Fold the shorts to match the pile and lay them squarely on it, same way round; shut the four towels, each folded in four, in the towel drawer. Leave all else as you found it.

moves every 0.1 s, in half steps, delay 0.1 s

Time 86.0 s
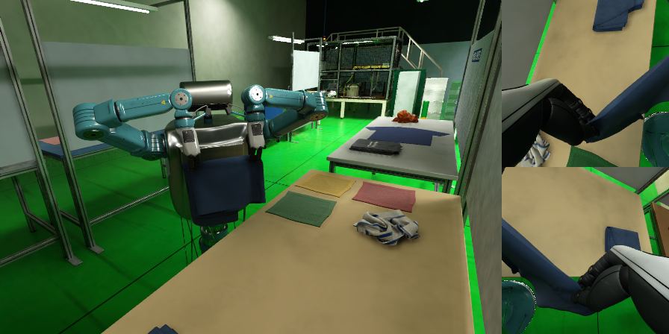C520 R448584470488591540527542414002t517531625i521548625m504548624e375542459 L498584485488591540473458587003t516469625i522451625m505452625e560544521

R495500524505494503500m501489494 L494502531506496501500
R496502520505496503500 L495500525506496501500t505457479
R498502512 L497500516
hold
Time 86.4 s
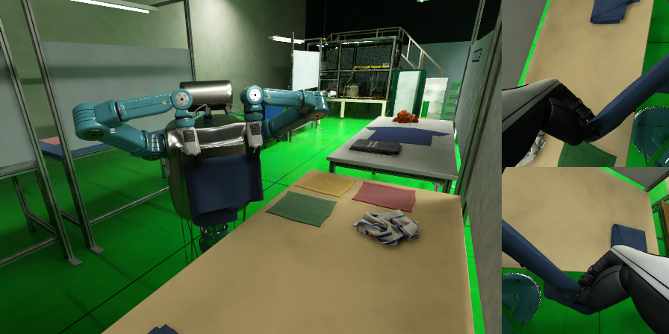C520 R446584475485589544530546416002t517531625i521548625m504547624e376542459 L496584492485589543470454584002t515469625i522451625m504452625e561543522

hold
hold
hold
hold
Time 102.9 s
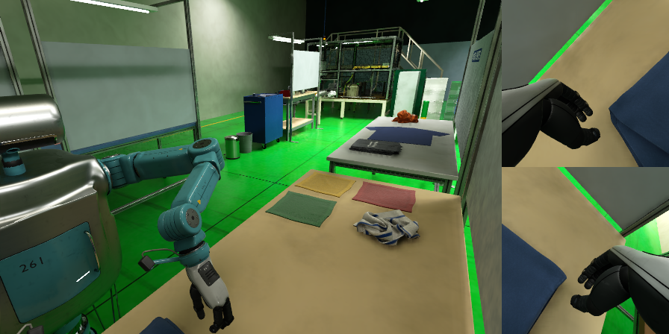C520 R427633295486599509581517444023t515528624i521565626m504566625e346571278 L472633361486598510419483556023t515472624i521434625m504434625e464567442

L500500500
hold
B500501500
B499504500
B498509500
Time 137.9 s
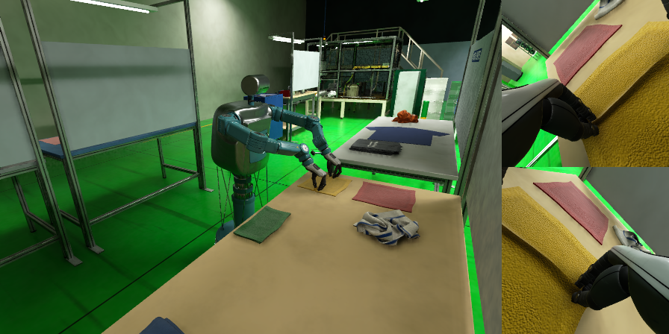C520 R587661588500600500578500438005t515533625i522551626m504554626e504591572 L618661629500600500422500562005t515466626i522447626m504446626e603598716

Rt502522493i498487495m500495496 Lt501484495i499510496m500505497
Rt504535485i497478489m501490494 Lt503469488i497519492m501508495
R500506500t505541479i497473485m501488493 Lt505457479i496527486m501512492
Lt505456477i496527485m501513492
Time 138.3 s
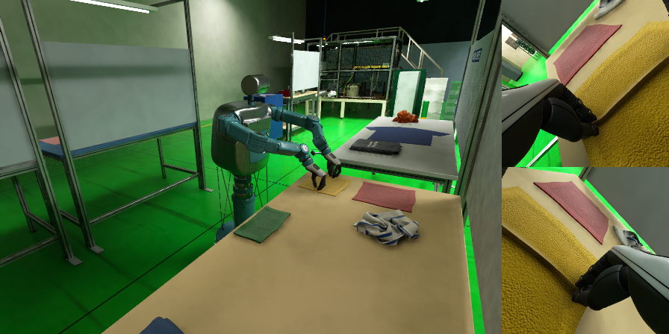C520 R586662589500600500578500438002t515534625i521550626m504552624e504591572 L618661629500600500422500562002t515466626i522450626m504448626e603598716

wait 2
L501508502
R500508500t505540479
hold
R499506498500500500500
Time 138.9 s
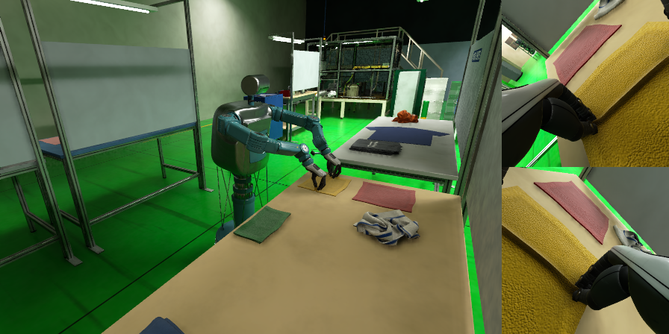C520 R586662589500600500578500438000t516535625i521550626m507551624e504591572 L618661629500600500422500562000t515464625i521449626m504449625e603598716

L501510502
hold
hold
L501508502
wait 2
R502496499 L501498502500500500500
R502484499 L501486502
R502474499499500498500 L503476501497500499500
R500466500497500497500 L503468501
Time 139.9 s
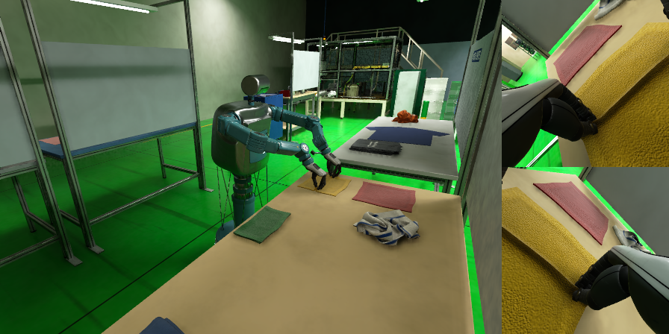C520 R587660589500600500578500438000t516536625i521551626m507551624e504590572 L618660629500600500422500562000t515464625i521449626m504449625e603597717

R502462499497500497500 L503462501498500496500
R504462498497500497500 L504460498498500496500
R504462498497500497500 L506460499497500497500
R506458498496500495500 L506458499496500495500
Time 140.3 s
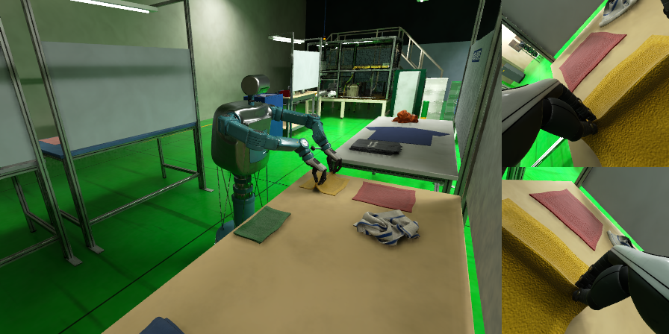C520 R587653588502600498578497438000t516536625i521551626m507551624e503588571 L619653629502600498422503562000t515463625i521448626m504449625e604595718

R508456499495500493500e498474496 L506456499495500493500
R507456497494500492500 L507458497494500492500e504478505
R509458496494500492500 L509458496494500492500e504478505
R513458494493498490500 L513458494493498490500t506459478e503480503
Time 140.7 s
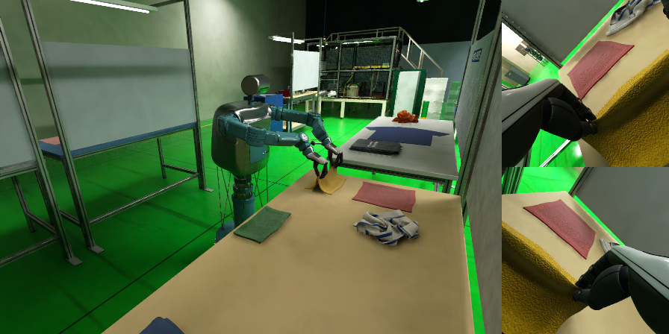C520 R589644588507600494578491438000t516536625i521551626m507551624e503583570 L620644628507600494422509562000t515463625i521448626m504449625e605591720

R522458491491498489500 L520458491491498489500
R532456484488496488500 L528458488490496487500
R541460478487496484500 L533460486487496484500
R543464477488496481500 L536464482486496482500
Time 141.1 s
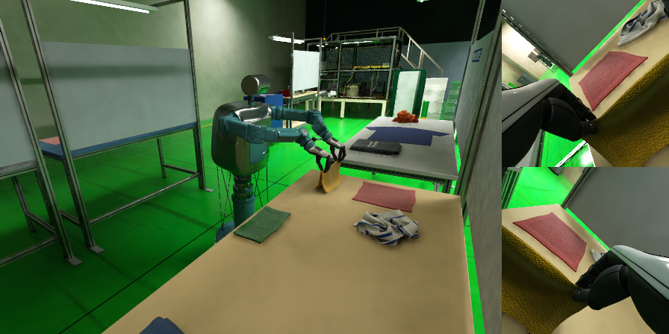C520 R594634586515598488578481440000t516536625i521551626m507551624e503579571 L625635626515598489422519560000t515463625i521448626m504449625e605588720

R537472480488496481500 L532470484486496482500
R529480486487496484500 L523480488488496483500
R511498495487498486500 L508498499489498485500
R492514508490498487500 L492514508490498487500
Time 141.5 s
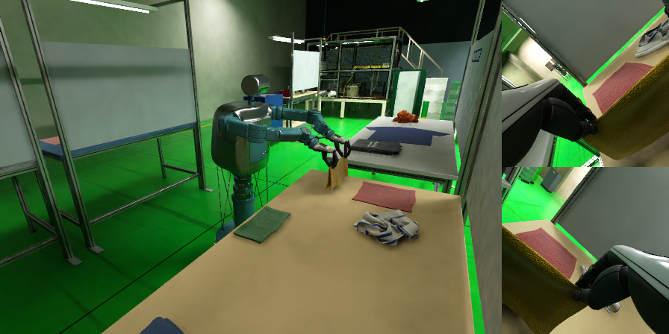C520 R602628581527594480576466445000t516536624i521551626m507551624e504580571 L632628623527594480424534555000t515463625i521448626m504449625e605588720

R476532519493498488500e488520492 L476530519491500489500
R465542526493500490500 L464542527493500490500e498528525
R462544527494500492500 L462546529494500492500e497528523
R464538527494500492500 L464540528495500493500e495528519
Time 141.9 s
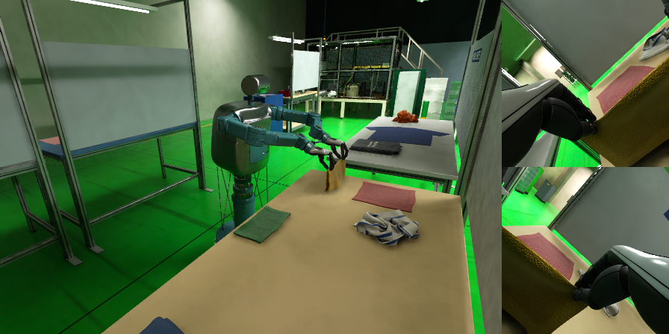C520 R598633584536590475574456448000t516536624i521551626m507551624e503584570 L628633626536590474427544552000t515463625i521448626m504448625e605593724

R464538527 L465538526496500495500e497528519
R465536526496500495500 L465536526496500495500e496526515
R465536526496500495500 L464536528498500494500
R464534527498500494500 L464532527498500494500
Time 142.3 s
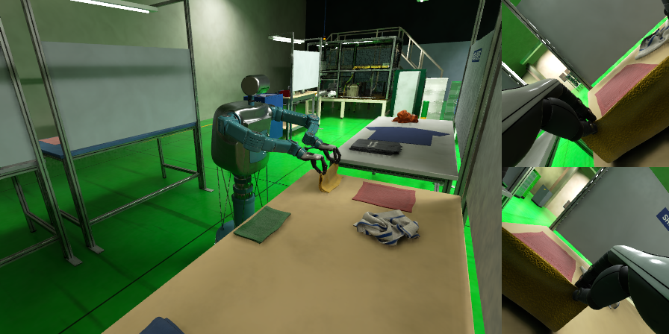C520 R591641590540587472571451450000t516536624i521551626m507551624e500590570 L620641632539587471429549550000t515463625i521448626m504448625e604599728

R464532527498500496500 L464532527498500496500
R464532527497500497500 L464532527497500497500
R462530527497500497500e498522505 L462530527498500496500
R460526528497500497500e498520505 L462526527498500496500
